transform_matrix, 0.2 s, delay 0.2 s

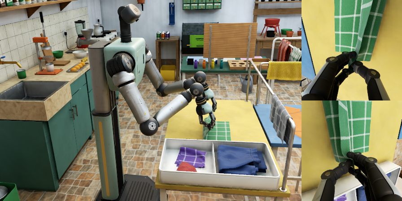R 555 -117 96, 35 -1 -94, 94 1 35, 0, tips 0 -8 145, 23 -3 145, 0 8 149, -23 -4 145. L 565 121 92, 34 1 -94, -94 -1 -34, 0, tips 0 4 145, 23 2 145, 0 -12 150, -23 3 145. Base. Camera 523 -1644 869, -19 91 -37, 98 19 -4
right matrix: -0.004 0.937 0.349 0.555 1.000 0.007 -0.007 -0.117 -0.009 0.349 -0.937 0.096; gripper: 0.000; thumb: 0.000 -0.008 0.145; index: 0.023 -0.003 0.145; middle: 0.000 0.008 0.149; ring: -0.023 -0.004 0.145
left matrix: 0.010 -0.939 0.345 0.565 -1.000 -0.008 0.007 0.121 -0.003 -0.345 -0.939 0.092; gripper: 0.000; thumb: 0.000 0.004 0.145; index: 0.023 0.002 0.145; middle: 0.000 -0.012 0.150; ring: -0.023 0.003 0.145
base: 0.000 0.000 0.000

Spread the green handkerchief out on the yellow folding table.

right matrix: -0.006 0.971 0.237 0.581 1.000 0.007 -0.004 -0.118 -0.006 0.237 -0.971 0.077; thumb: 0.000 0.001 0.140; middle: 0.000 -0.004 0.144
left matrix: 0.009 -0.973 0.231 0.595 -1.000 -0.009 0.003 0.120 -0.001 -0.231 -0.973 0.074; thumb: 0.000 -0.005 0.141; middle: 0.000 0.002 0.145; ring: -0.023 0.004 0.145
